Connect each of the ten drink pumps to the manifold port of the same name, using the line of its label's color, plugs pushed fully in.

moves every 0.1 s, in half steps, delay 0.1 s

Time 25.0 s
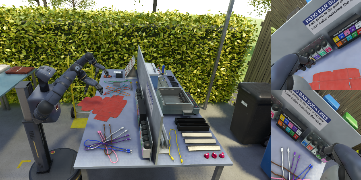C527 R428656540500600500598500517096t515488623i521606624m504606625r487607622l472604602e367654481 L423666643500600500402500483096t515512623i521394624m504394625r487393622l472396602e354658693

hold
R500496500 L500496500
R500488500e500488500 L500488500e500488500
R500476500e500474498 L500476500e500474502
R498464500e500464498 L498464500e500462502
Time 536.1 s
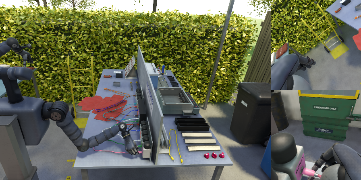C527 R516754492558581501501500400002t516534624i516558625m507544574r490540566l478539559e415738488 L287624590500600500506500400096t515512623i521394624m504394625r487393622l472396602e229616527

Rm500500497r500500497
Ri506469484m500500497r500500497l501500497
R502498502500508500500m500500497
R505496505500518500500m500500497r500500497
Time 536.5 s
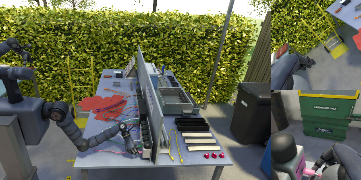C527 R516754492558581500500500400001t516535624i516558625m507544570r490540562l479539556e415738488 L287624590500600500506500400096t515512623i521394624m504394625r487393622l472396602e229616527

R511496508500522500500t504531485i506469483m500500497r500500497l500500498
R517496509500520500500
R525498510500516498500t506530486m500500497r500501497l500501498
R530500511500512498500
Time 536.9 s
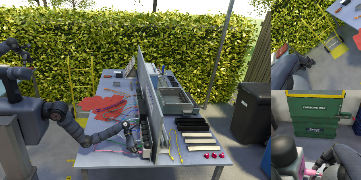C527 R516754493557582492486500401000t513537623i516559625m507544567r491540559l479539553e420735495 L286624590500600500506500400096t515512623i521394624m504394625r487393622l472396602e229616527

R532500514
R532500514t508528486m500501497r499501499l500501499
R530500511
hold
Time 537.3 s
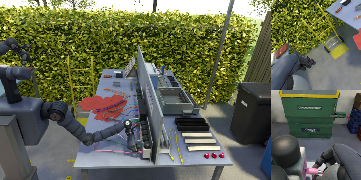C527 R518754494556582488479500402000t509542621i515564626m507545564r490541557l479541552e423733498 L285624590501600500506500400096t515512623i521394624m504394625r487393622l472396602e229616527

Rt510523488r500502499l500501499
hold
hold
hold
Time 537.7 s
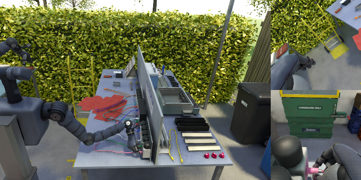C527 R519754494556582488479500402000t509544620i515565626m507545562r490543556l478542551e424732498 L286624590500600500506500400096t515512623i521394624m504394625r487393622l472396602e229616527

R504502501500494498500
R493502493500490498500t509521490i507463483
R493502493i507465484
R496500497i506468485
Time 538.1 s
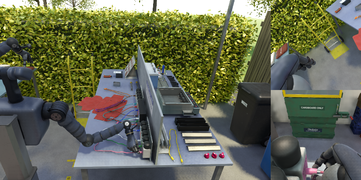C527 R518754493557581490483500401000t511540622i516562626m507545562r490543556l478542551e422734497 L287624590500600500506500400096t515512623i521394624m504394625r487393622l472396602e229616527

R504500503500500500500
R509502506500502500500
R509502506t507525488i506470486
hold
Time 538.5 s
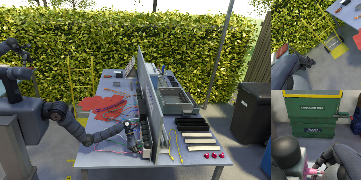C527 R518754493557582490482500402000t510540622i515562626m507545562r490543556l478542551e422734497 L286624590500600500506500400096t515512623i521394624m504394625r487393622l472396602e229616527

hold
R506502501500494498500t504513495i503484494
R504502499500486498500t501500500i500499500
R503500494500480500500t500498500i500501500
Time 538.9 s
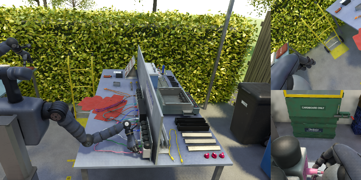C527 R518754493558581492485500401000t510541622i515563626m507545562r490543556l478542551e422734496 L286624590500600500506500400096t515512623i521394624m504394625r487393622l472396602e229616527

R501500492500476500500t500497500i500502500e482514462
R499500492500478500500t500497500i500503500
R497498491500484500500t501497500
R497498493i500501500
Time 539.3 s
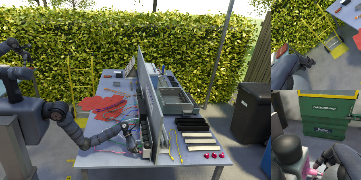C527 R518754493558581501501500400005t510536622i515566626m507545562r490543556l478542551e418737490 L287624590500600500506500400096t515512623i521394624m504394625r487393622l472396602e229616527

R498500498500498500500
hold
hold
R484482499499500496500
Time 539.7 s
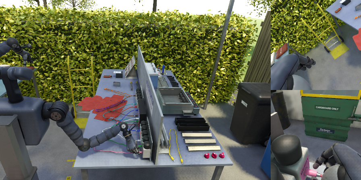C527 R518754492558581502503500400007t510534622i515567626m507545562r490543556l478542551e417737488 L287624590500600500506500400096t515512623i521394624m504394625r487393622l472396602e229616527

R466464498499500494500t500502500
R450452485499496494500t501500500m500499502r500499501l500499501
R442446470499492496500t502497501i500499499m500498506r500499502
R438442459500490498500t503495502m500498507r500498506l501498505e461514459
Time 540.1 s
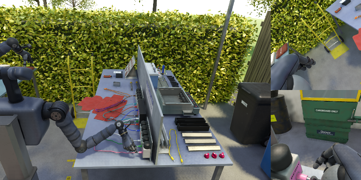C527 R510745490561579503505499400006t511535622i515567626m507545563r490542556l478541551e412739486 L287624590500600500506500400096t515512623i521394624m504394625r487393622l472396602e229616527

R439442453500490500500t503495502i500499500m500499507r500499504l500499504e465510453
R447450456500490500500i500499500r500498504l501499506e470506460
R459462466500492500500m499501505r500498503e479502472
R477478482t501499500m499500502r500498503l501499504
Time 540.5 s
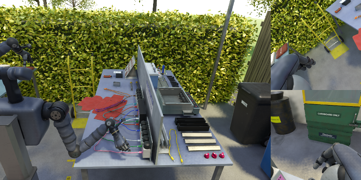C527 R498733480561579508513500401010t514529624i515566626m507543571r490540562l479540557e404742477 L287624590500600500506500400096t515512623i521394624m504394625r487393622l472396602e229616527

Rm500500502r500500502l500500502
Rm500500501r500500502l500500501
Rr500501501
Rr500501501
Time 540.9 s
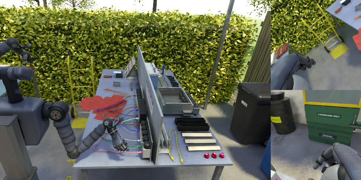C527 R496732479561579508514500401010t515529624i515565625m506543573r490539565l479539559e402742475 L287624590500600500506500400096t515512623i521394624m504394625r487393622l472396602e229616527

Rr500501501
B502500500
B508500500
B516500500
B524500500
